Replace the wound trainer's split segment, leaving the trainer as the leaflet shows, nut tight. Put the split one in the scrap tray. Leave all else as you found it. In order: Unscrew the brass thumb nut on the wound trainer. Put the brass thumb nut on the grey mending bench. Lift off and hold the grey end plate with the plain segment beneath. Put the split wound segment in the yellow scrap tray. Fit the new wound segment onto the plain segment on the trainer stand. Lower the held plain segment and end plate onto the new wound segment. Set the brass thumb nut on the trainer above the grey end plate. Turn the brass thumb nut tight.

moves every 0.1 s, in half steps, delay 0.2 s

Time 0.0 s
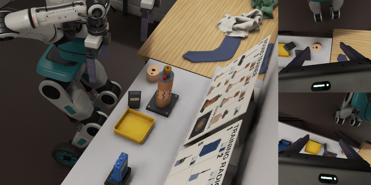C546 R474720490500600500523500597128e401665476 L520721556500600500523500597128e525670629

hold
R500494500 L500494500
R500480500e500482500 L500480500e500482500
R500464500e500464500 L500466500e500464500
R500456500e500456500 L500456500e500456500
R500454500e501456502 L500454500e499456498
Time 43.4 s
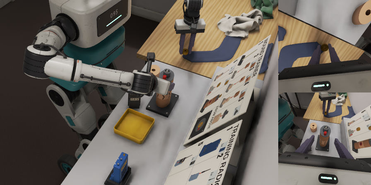C546 R533725481531564570591500459085e439664434 L566757561500600501401500486031e568678635

R510512526e511512496 L460506401498504501500e520482393
R522524550e525522494 L465520408e512490400
R530540560e537520499 L477540442
R528548560e543514503 L492554475
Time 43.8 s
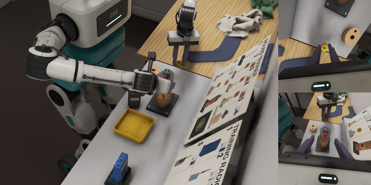C546 R535728487531565570591500459085e442667433 L557759540500600501401500488031e573674611

R522542550e536518501 L498550494
R515532535e525520498 L500538500497500499519
R507518517e511518496 L500520500
R502504506 L501506502500500500500
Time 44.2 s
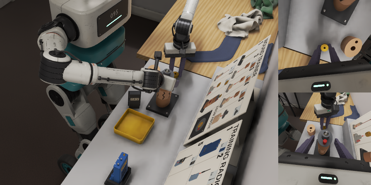C546 R541737498531564570591500459085e450671434 L555769537500600500401500488031e574678606

hold
R500500500
hold
hold
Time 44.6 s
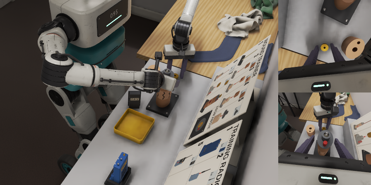C546 R541738499531564570591500459085e450672433 L555770537500600500401500488050e574679606

hold
R500500500500500500460
R500500500500500500460
R500500500500500500460
R500500500500500500460
R500500500500500500460
R500500500500500500490
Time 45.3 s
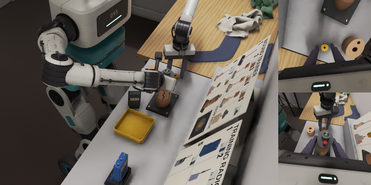C546 R541738499531564570591500459058e450672433 L555770537500600500401500488050e574679606

R500500500500500500490
R500500500500500500490
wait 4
R500472500 L500470500500500500510
R500444500 L502438499
R500428500 L500414500
R500424500 L500406500
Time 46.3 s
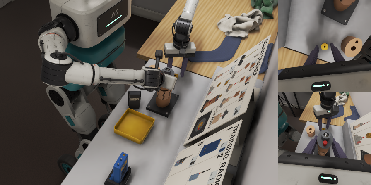C546 R541732499531564570591500459057e449669434 L556763537500600500401500488050e573676607

R500424500e487482504 L500416500
R500424500e488490502 L499434496500502500525
R496422493 L494454481496510501500
R490424482 L488468462490518503500
